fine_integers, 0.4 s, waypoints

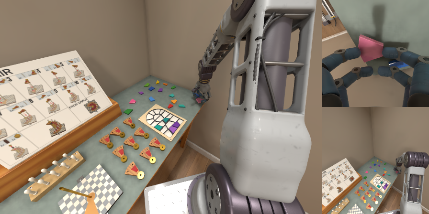R 839 -229 830, 7 -15 -99, 92 40 0, 34, tips 19 -31 131, 18 19 130, -18 11 127, -18 -12 127. Base. Head -12 44. Camera 313 173 1322, 70 -15 -70, -21 -98 0
83899,-22905,82952,16459,25042,-1376,3403,1850,-3119,13130,1842,1884,13008,-1842,1130,12736,-1842,-1195,12743,0,0,0,-2090,7693

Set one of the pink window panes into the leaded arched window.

82347,-18008,83782,20411,22158,-1688,1925,1850,-2682,12933,1842,1236,12743,-1842,1172,12731,-1842,-1197,12789,-10,5,1,-2073,7694
